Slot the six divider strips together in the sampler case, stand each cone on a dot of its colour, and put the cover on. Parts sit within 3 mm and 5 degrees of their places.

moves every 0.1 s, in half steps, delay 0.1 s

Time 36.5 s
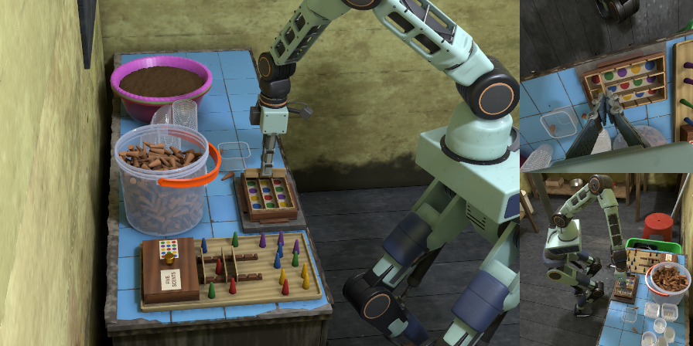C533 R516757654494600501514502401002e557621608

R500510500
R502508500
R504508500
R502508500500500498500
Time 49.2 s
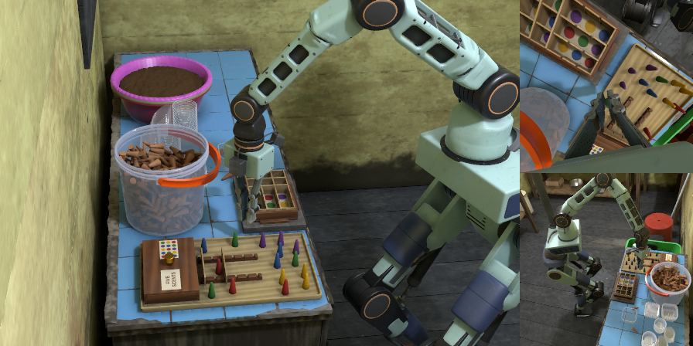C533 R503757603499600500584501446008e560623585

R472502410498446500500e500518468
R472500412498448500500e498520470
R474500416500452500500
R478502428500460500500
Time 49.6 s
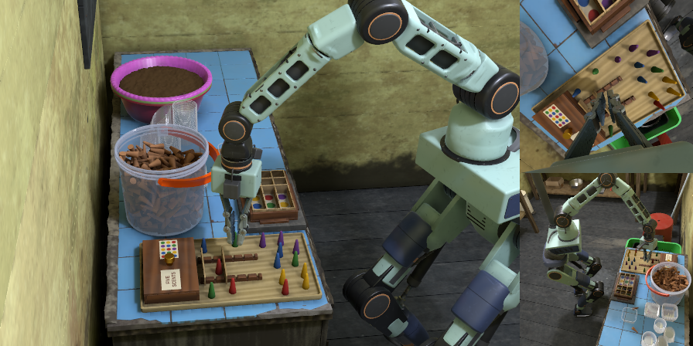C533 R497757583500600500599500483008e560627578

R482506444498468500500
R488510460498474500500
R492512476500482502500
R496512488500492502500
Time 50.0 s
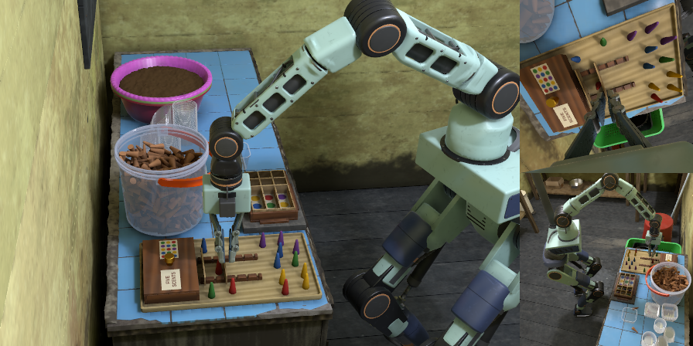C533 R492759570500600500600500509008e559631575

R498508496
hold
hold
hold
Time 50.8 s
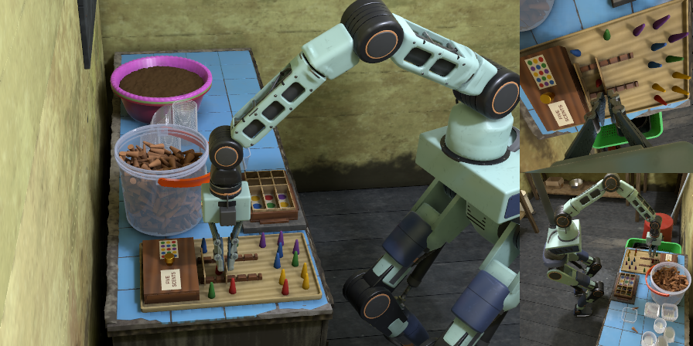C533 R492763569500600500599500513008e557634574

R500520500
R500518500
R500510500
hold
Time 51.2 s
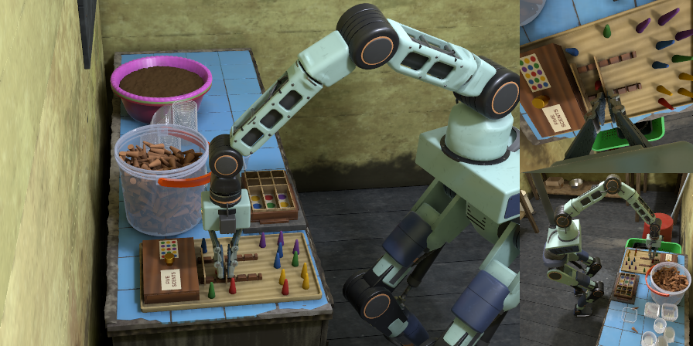C533 R492767569500600500599500513008e556637574

hold
R500500500500500500492
hold
hold
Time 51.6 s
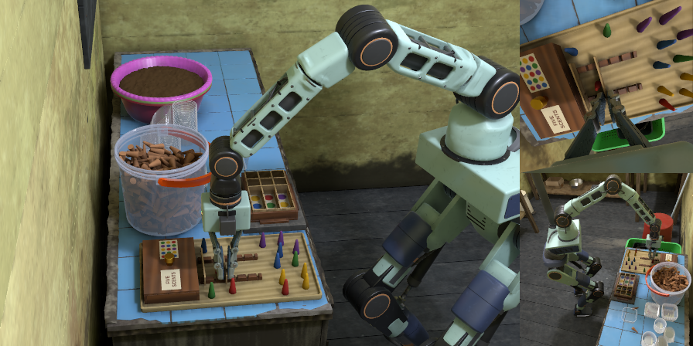C533 R492768569500600500599500513006e556637574

hold
hold
hold
hold
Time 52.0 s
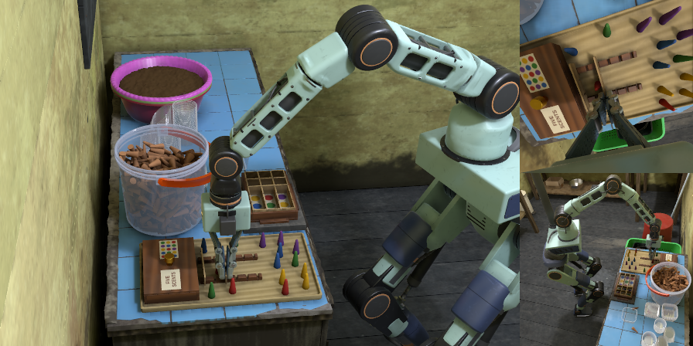C533 R492768569500600500599500513002e556637574

hold
R500486500
R500470500
R500452500
R502442506500504498500
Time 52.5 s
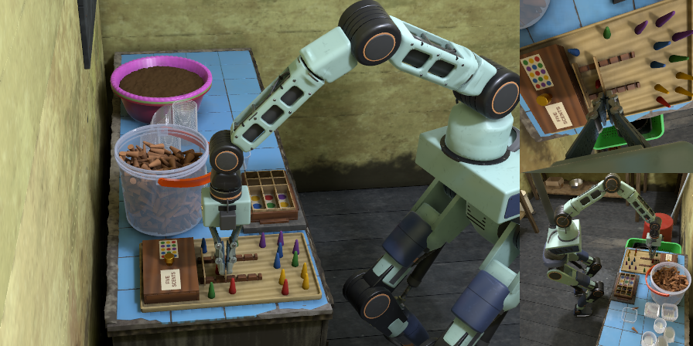C533 R492763569499600500599501513002e557635574

R506444530498524500500
R514454558498546500500e522460514
R520474578498556500500
R522492586498558500500
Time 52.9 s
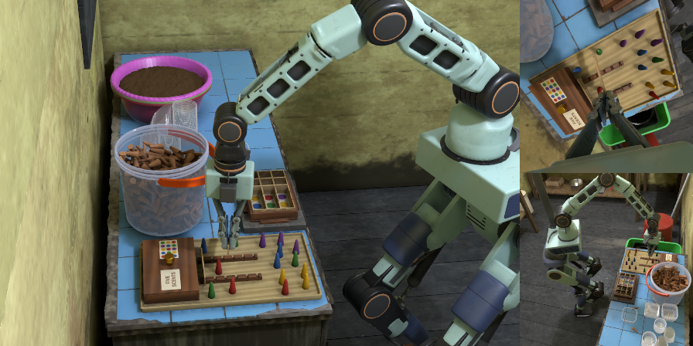C533 R494752578499600499599501489002e561626577

R524500592500558502500
R524500592500558502500
R522500592500558500500
R522500592498556500500
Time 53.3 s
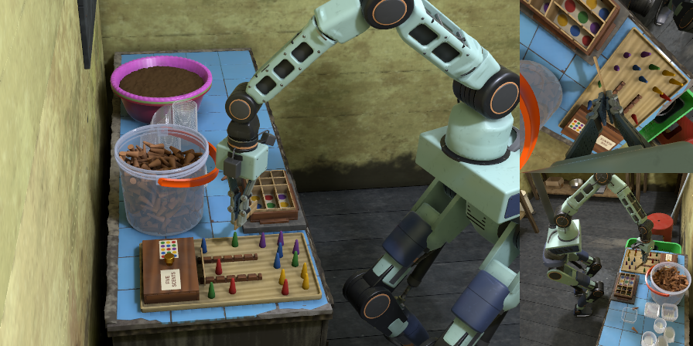C533 R500752597497600499585502447002e563621583

R524500592498558500500
R524500590500558502500e498494524
R522500590500556502500e496498522
R522500588500556502500e494500524
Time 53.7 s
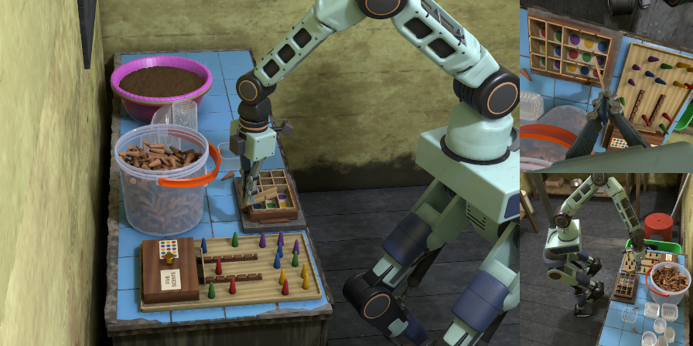C533 R505752617495600499554502416002e562618590

R520502580498550500500e492502526
R518504568500542500500e490504522
R512510548500532500500e490506516
R506514528500522500500e490510510
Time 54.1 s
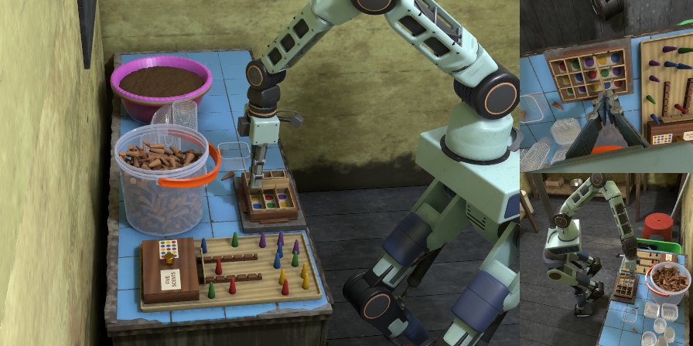C533 R509752634494600500521501402002e561619596

R502512514500512500500e492508504
R500508504e496504500
Re498502498
hold
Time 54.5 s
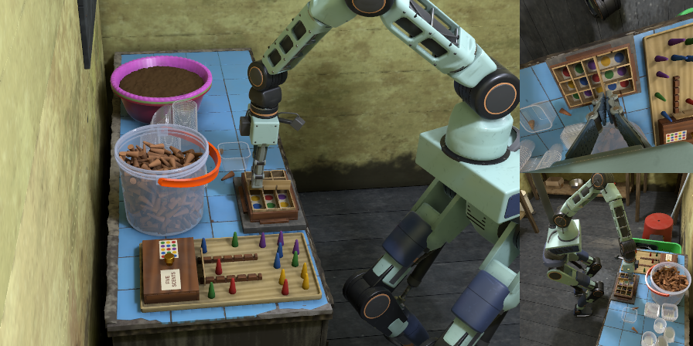C533 R509755636494600500514501401002e559620597

hold
R500502500
R500506500
R500510500
R500510500
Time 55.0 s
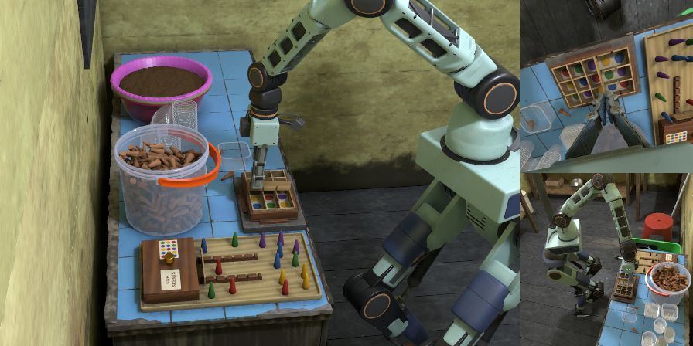C533 R509755636494600500514501401002e558621597

R500510500
R500510500
R502510500500500502500
R504508500
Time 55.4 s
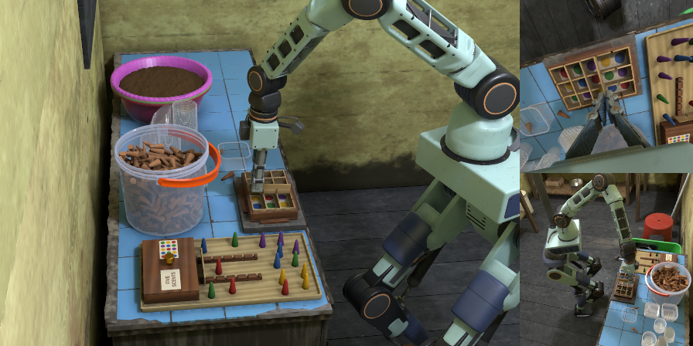C533 R509758636494600500514501401002e557622598

R502508502
R500508500500500498500
R500510500500500496500
R498510500502500494500
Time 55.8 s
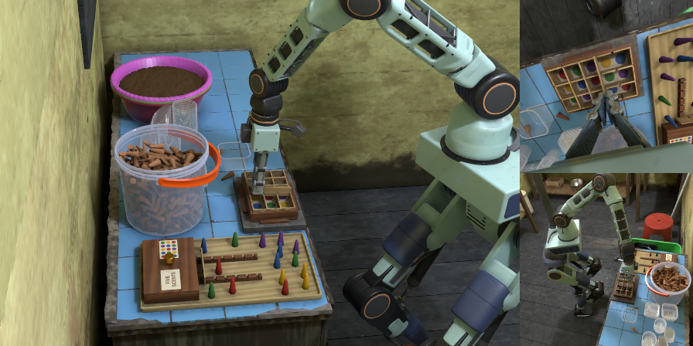C533 R510759637494600500514501401002e557623598

R498510500502500494500
R498512500500500496500
R498512500500500496500
R498512500
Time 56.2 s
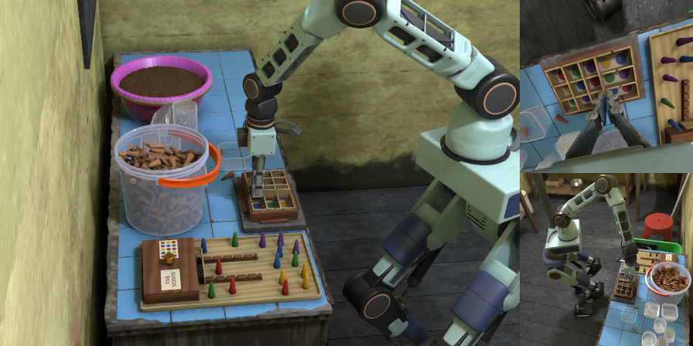C533 R509762636498600500514501401002e554626597

R500510500
R500506500
R500502500
R500502500
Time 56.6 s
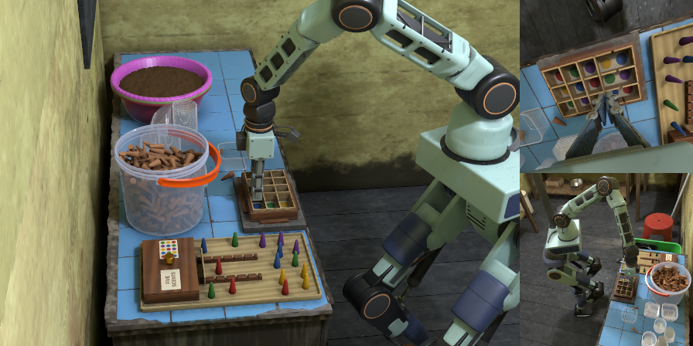C533 R509764636499600500514501401002e553628597

R500502500500500500510
R500502500500500500503
hold
hold
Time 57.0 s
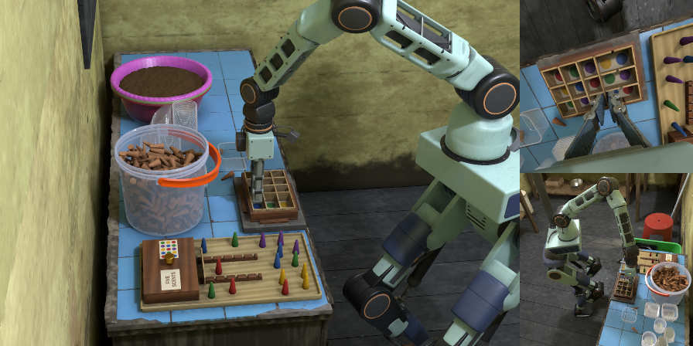C533 R509764636500600501514501401008e553628597

hold
hold
R500476500
R498456494500496500500
R484464466500476500503
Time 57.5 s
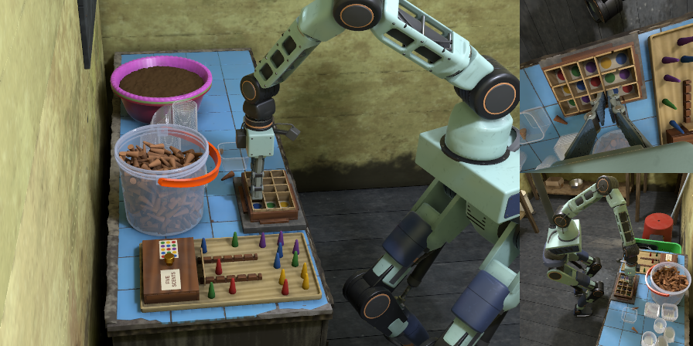C533 R509761637499600501514501401008e554627596

R470486438500454500503
R464498424500444498500e504506468
R462500420500442500497e502510466
R462500420500442500500
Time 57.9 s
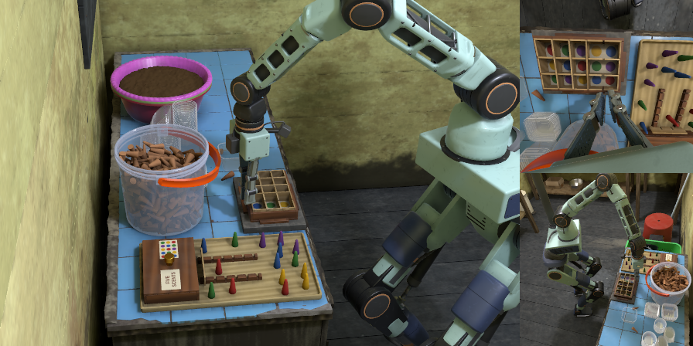C533 R503757623500600500546500411009e557625592

R462500422500444500500
R462500420500444500500
R462500420498442500500
R462500420498442500500
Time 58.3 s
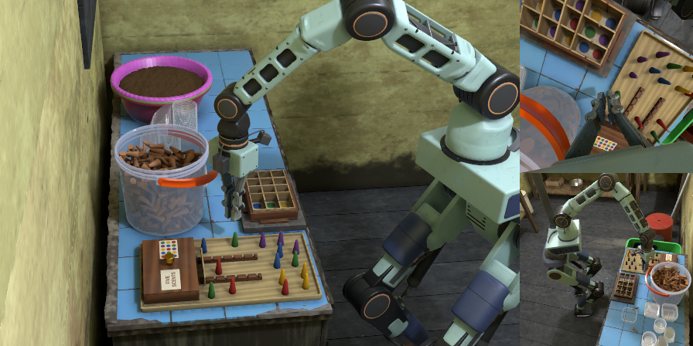C533 R494757606500600501580500440006e556627586

R464500424500444500500
R462500422500444502500
R462502422498444500500
R466502428498448500500e490528482
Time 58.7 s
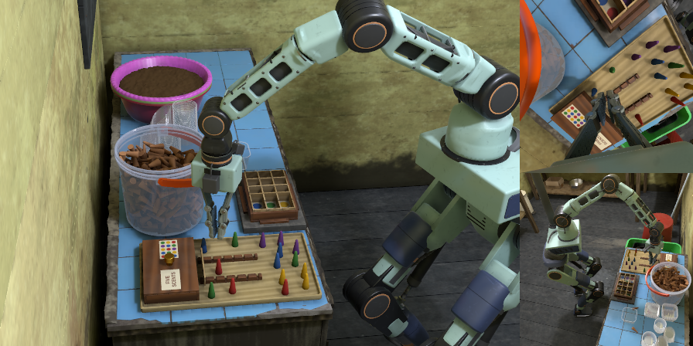C533 R486757588500600500598500479006e555632582

R472504438498454500500
R480508456500466502500
R486514476500478502500
R494512486498488500500
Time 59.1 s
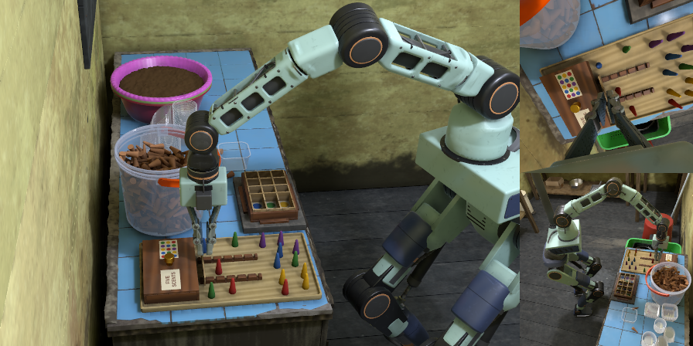C533 R480759577500600501600500510006e553638579

R498508498
hold
R500502500
hold
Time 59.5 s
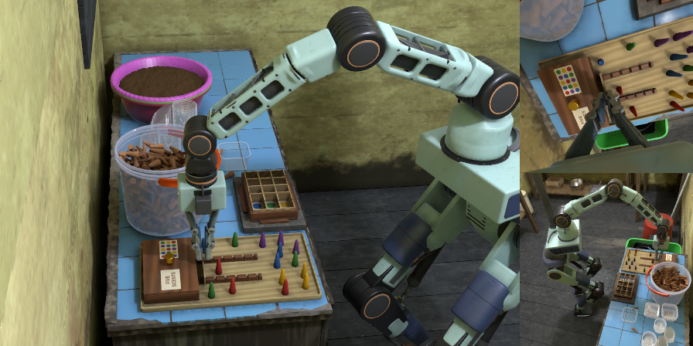C533 R480760576500600500599500513006e552640579

hold
hold
R500510500
R500518500
R500520500
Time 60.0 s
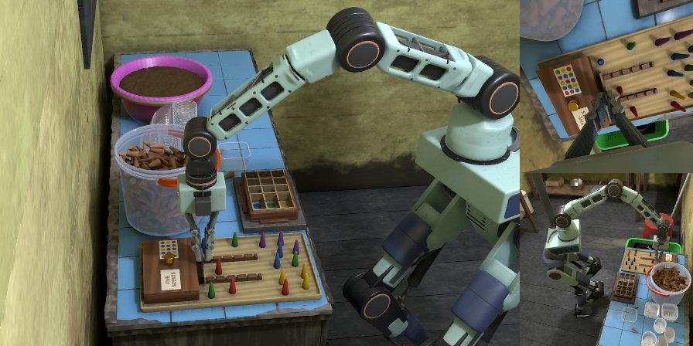C533 R480762576500600500599500513006e551640579

R500516500
R500514500
R500514500
R498514498
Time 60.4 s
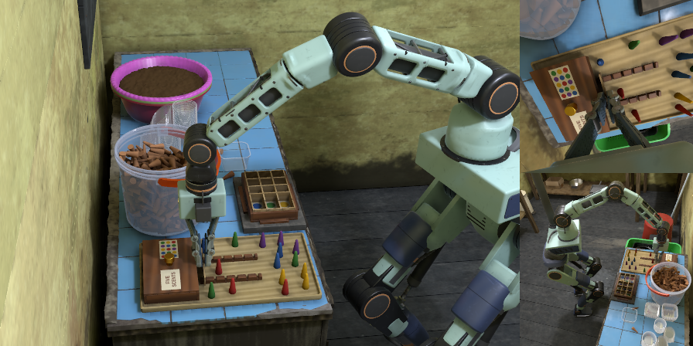C533 R480765576500600500599500513006e550643579

R498514498
R498508500
hold
R500508500500500500495
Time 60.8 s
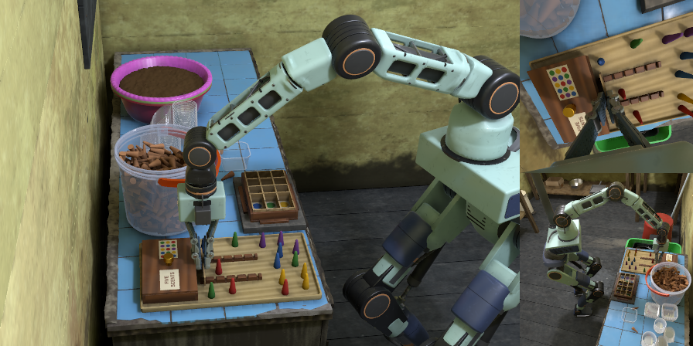C533 R479767575500600500599500513005e550644579

hold
hold
hold
hold
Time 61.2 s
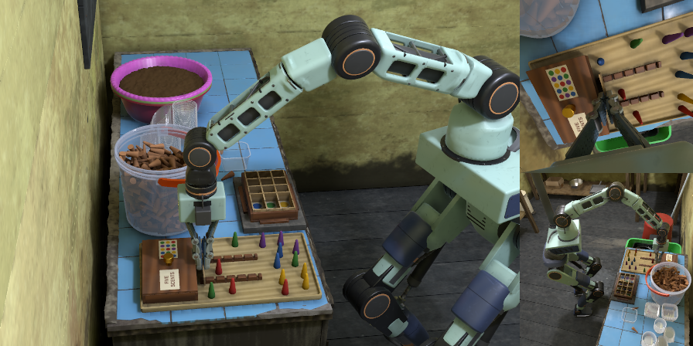C533 R480767575500600500599500513002e550644579

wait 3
R500492500
R500476500
R498452500
R502440504500504500500
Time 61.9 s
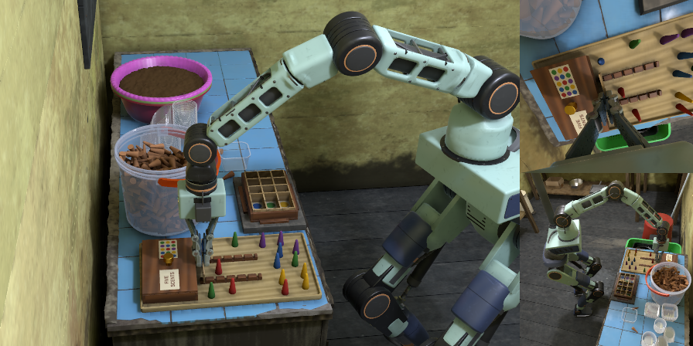C533 R479763575500600500599501513002e550642579

R518442524500524500500
R532452544500546500500e530446502
R544472562498556500500e528452506
R550492570498558500500
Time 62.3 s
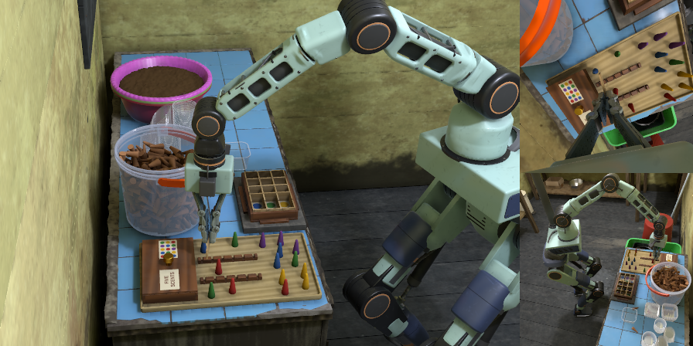C533 R484752582498600499599502490002e556632580

R552500574498558500500
R552500574498558500500
R552500574500556500500
R552500572500556500500
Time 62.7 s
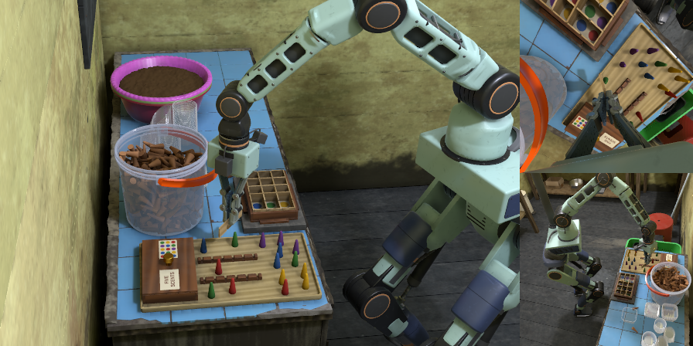C533 R496752598497600498585502448002e561623584

R552500572498558502500
R552500574498558502500e514478518
R554500574498558500500
R552500570500556500500
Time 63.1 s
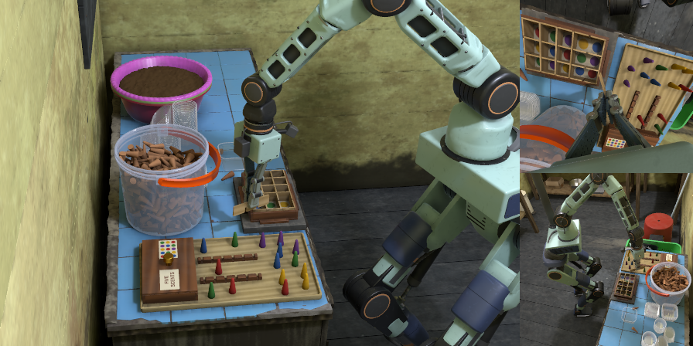C533 R507751614494600498555502416002e564617589

R548502566500550500500
R540502556498544500500
R528510540498534500500
R516514524500522500500
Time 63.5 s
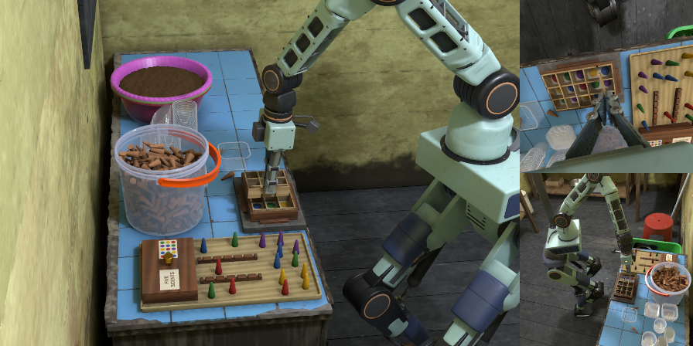C533 R517752627493600499521500402002e566614594

R508514510502510500500
R502508504502504500500
R500504500
hold
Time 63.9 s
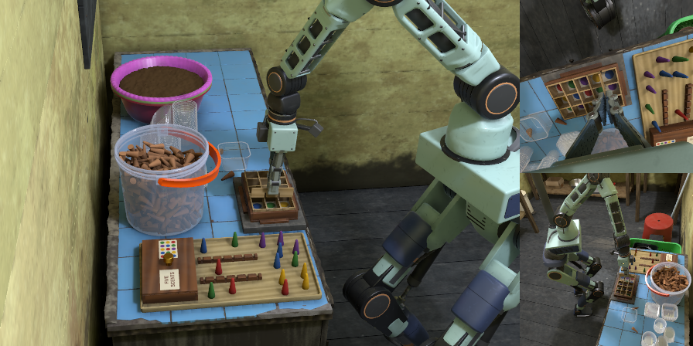C533 R519754630493600500514501401002e565614595

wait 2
R500502500
R500506500
R500510500
R500510500
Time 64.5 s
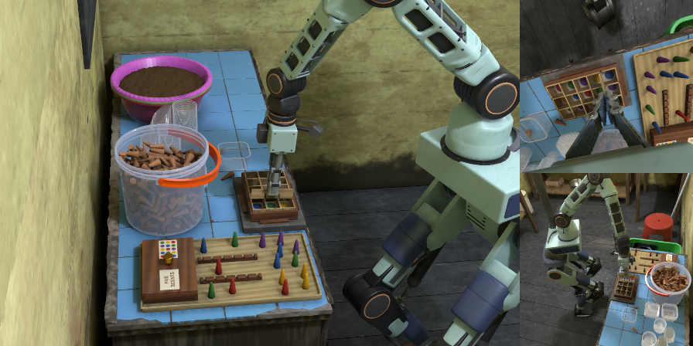C533 R519755629493600500514501401002e564615595

R500510500
R500510500
R500512500
R504508500
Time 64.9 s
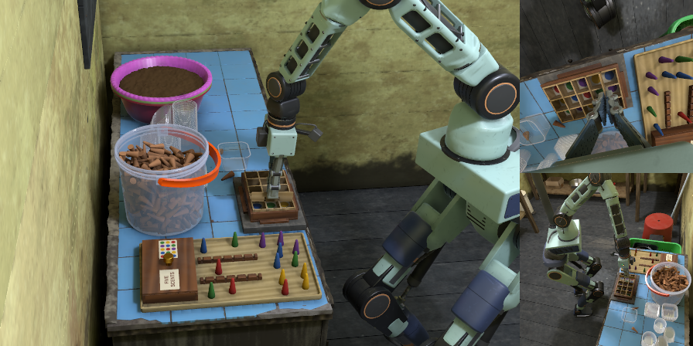C533 R519758629493600500514501401002e563616596

R504506500
R500508500500500498500
R500510500500500494500
R498512500500500494500
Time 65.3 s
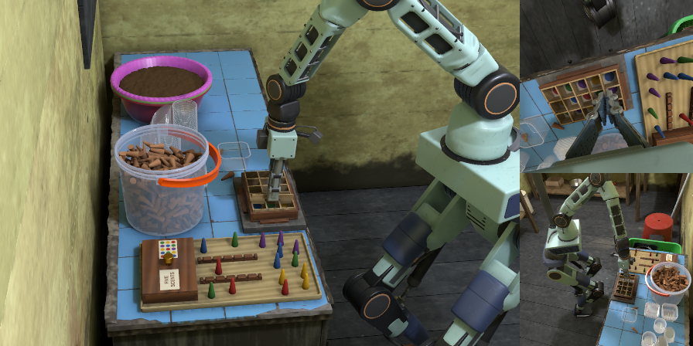C533 R519759629494600500514501401002e562617596

R498510500500500494500
R498510500500500494500
R498510500
R500512500
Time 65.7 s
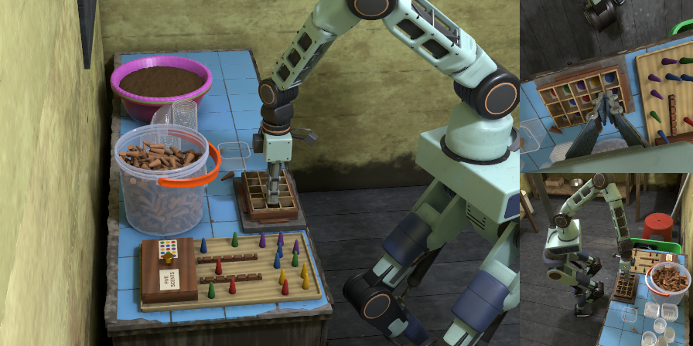C533 R519762630499600500514500401002e559621595

R500508498e496508492
R500504498e496506490
R500502500e498502496
Re500502502
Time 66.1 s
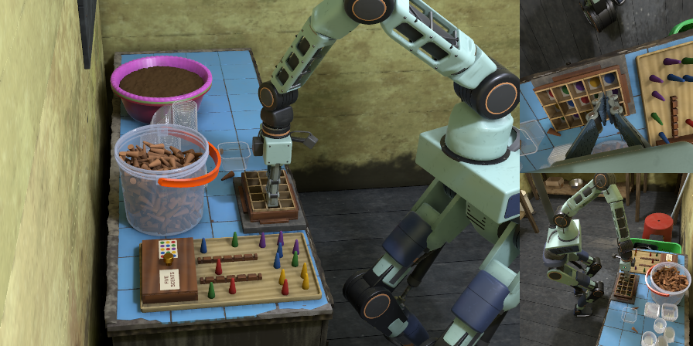C533 R519763629499600500514500401002e558622593

R498502500500500500510
R498500500502500500503
R500500500
R500500500500500500500
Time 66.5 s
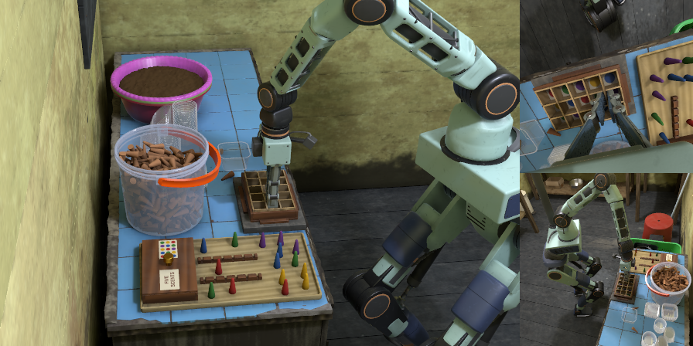C533 R518763629499600501514501401008e558623593

hold
R500500500
hold
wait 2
R500480500
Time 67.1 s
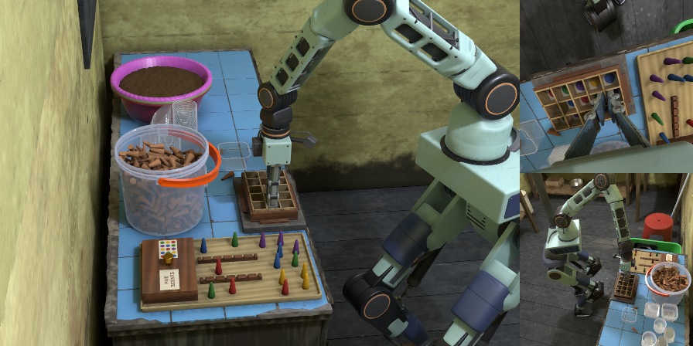C533 R518763629499600500514501401008e558623593

R498464496500500500512
R484470468
R466488438
R454498420
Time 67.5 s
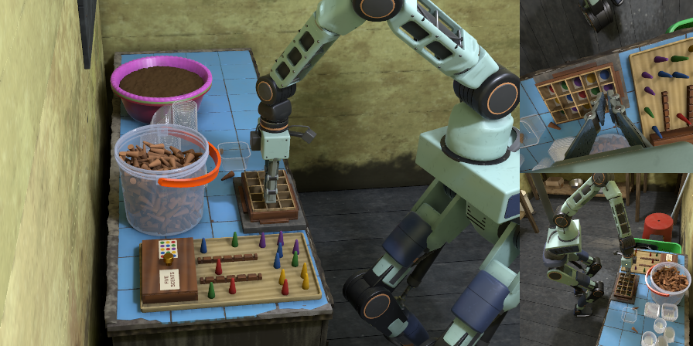C533 R515758623499600500514501401008e561621588

R452500414
R452500410
R452502410
R450500412498500500500
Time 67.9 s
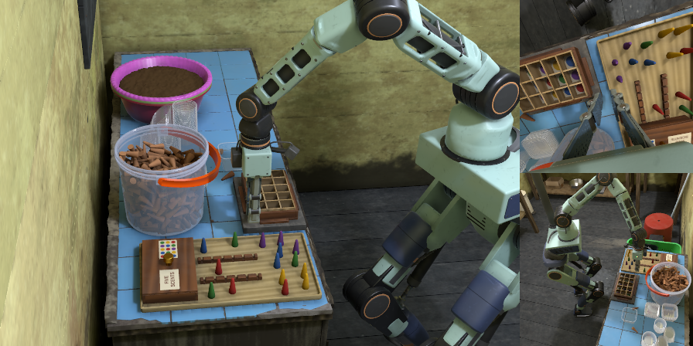C533 R505758606499600501514501401020e562624579

R452500414e498534454
R454500416e498536456
R456502420500500500500
R462500432
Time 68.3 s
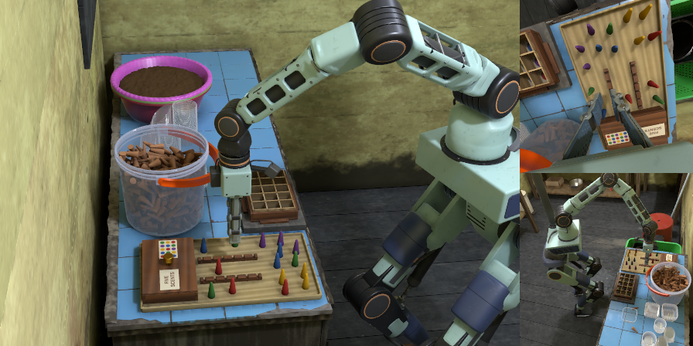C533 R495758587500600500514500401020e561632569

R470500444
R478500462
R484500472
R492502486
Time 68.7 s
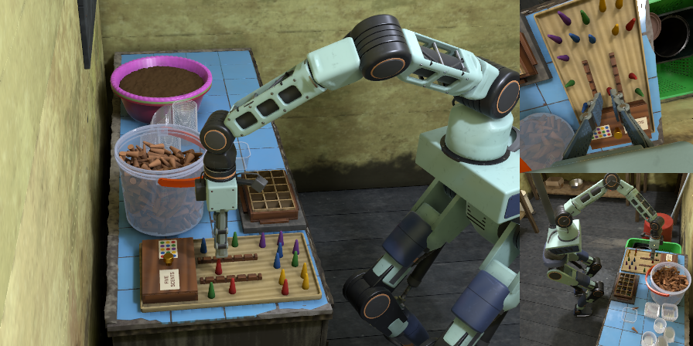C533 R489758576500600501514501401020e561638564

R498506496
R500504500
hold
hold
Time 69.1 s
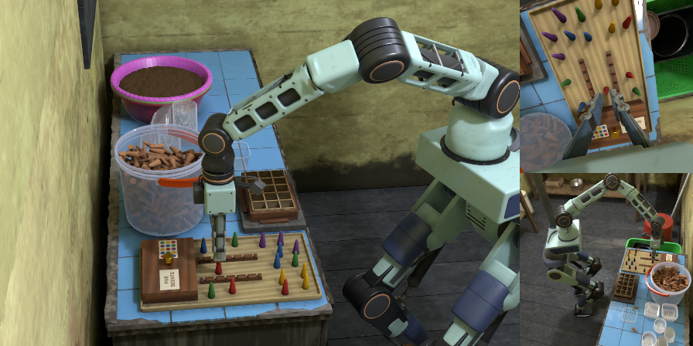C533 R488758575500600500514500401020e560639564

R498510502
R498518502
R498522502
R500520500
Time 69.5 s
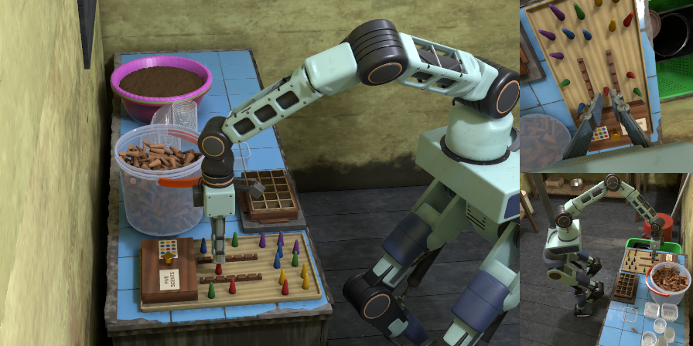C533 R488761575500600500514500401020e560640564

R500516500
R500510500
hold
hold
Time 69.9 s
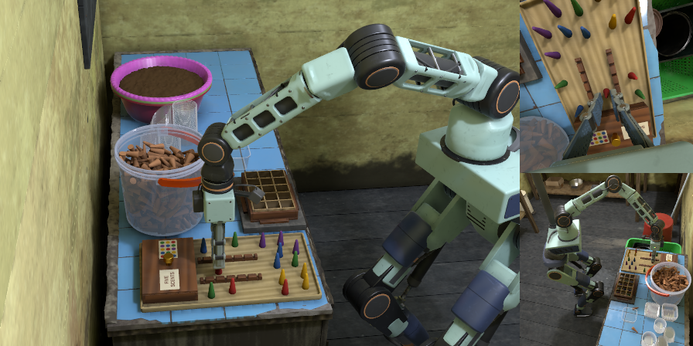C533 R488764575500600500514500401020e558642564

R500500500498500500487
hold
R500500502500500500500
hold
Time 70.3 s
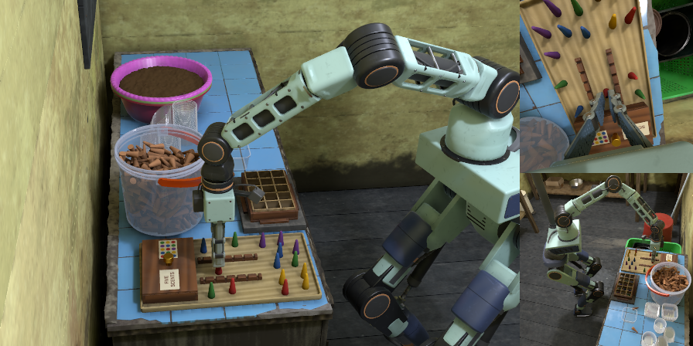C533 R488764575500600499514499401008e558642565

R500496500
R500476500
R502454504500500500497
R510438522
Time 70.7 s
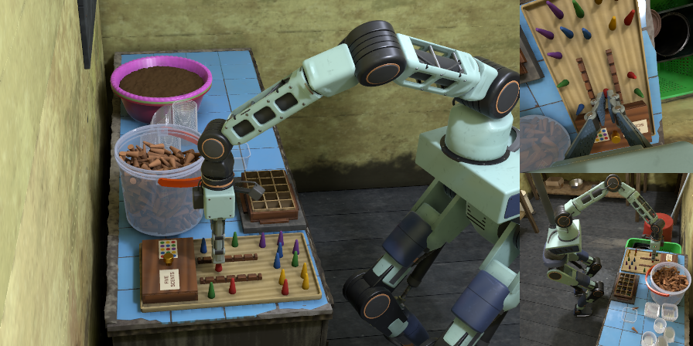C533 R488760575500600500514500401007e559640565

R518438546e522452514
R530458576
R538486592
R542498602
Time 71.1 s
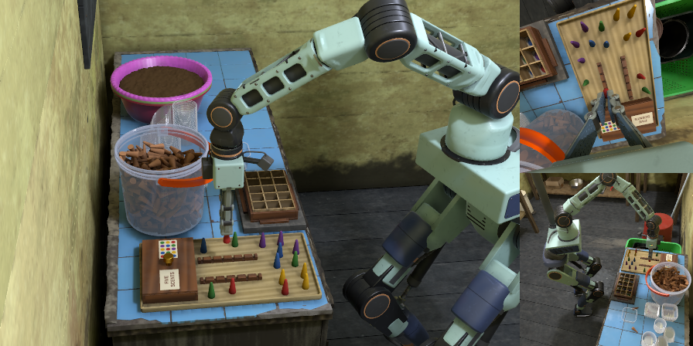C533 R493750588499600500514500401007e563630568

R542500604
R542500604
R542500604
R542500604e494482546
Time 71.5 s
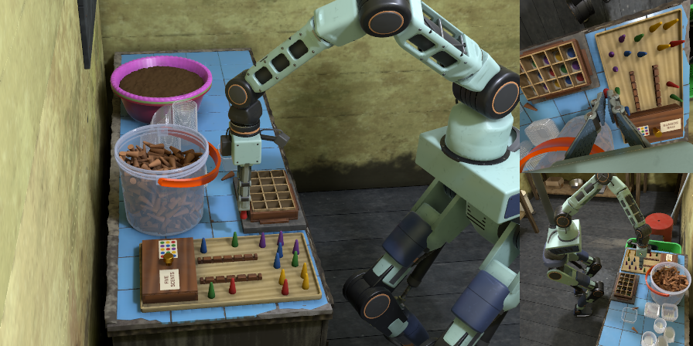C533 R502750610499600499514499401007e562623579

R542500602e494486548
R542500604e494488554
R544500604e494490556
R540500600
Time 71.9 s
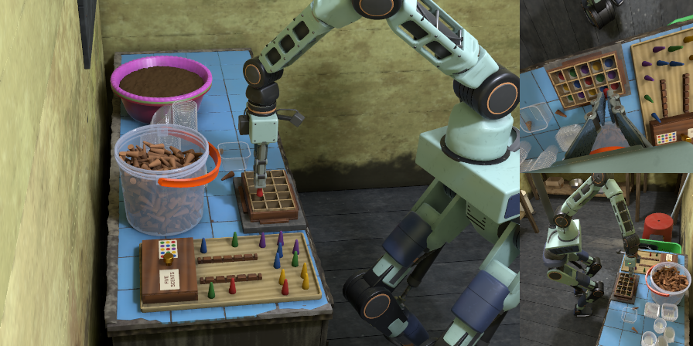C533 R512750633500600499514499401007e561619591

R538500596
R536500586
R530502570
R520504550
